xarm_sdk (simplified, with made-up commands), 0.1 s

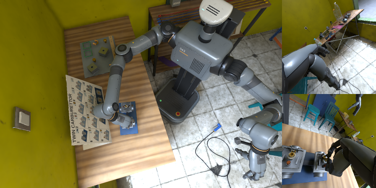R 629 -77 118, 0 0 -100, -37 93 0, 0, tips 17 34 107, 25 54 109, 6 44 74, -13 40 66. L 423 509 239, 1 0 -100, -64 -77 0, 96, tips 17 13 122, 29 -106 123, 6 -107 125, -18 -107 121. Base. Camera 710 148 1064, -27 -28 -92, -66 75 -3
right.set_servo_cartesian([629.3, -77.4, 117.8, -180.0, 0.2, -158.3])
right.set_gripper_position(0)
right.move_thumb(16.9, 34.4, 107.2)
right.move_index(24.6, 54.3, 108.9)
right.move_middle(5.6, 43.9, 74.3)
right.move_ring(-13.1, 40.4, 66.4)
left.set_servo_cartesian([423.2, 509.4, 238.5, -180.0, -0.4, -39.7])
left.set_gripper_position(850)
left.move_thumb(16.9, 12.6, 122.0)
left.move_index(29.1, -106.0, 123.5)
left.move_middle(5.6, -106.9, 124.6)
left.move_ring(-18.0, -107.0, 121.0)
base.move(0.0, 0.0, 0.0)

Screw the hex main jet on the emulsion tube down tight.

right.set_servo_cartesian([630.4, -78.3, 117.6, -180.0, 0.2, -169.8])
right.move_thumb(18.9, 47.4, 101.2)
right.move_index(23.6, 43.3, 101.9)
right.move_middle(5.6, 43.9, 71.4)
right.move_ring(-13.1, 40.4, 63.8)
left.set_servo_cartesian([423.2, 508.9, 238.4, -179.9, -0.4, -39.7])
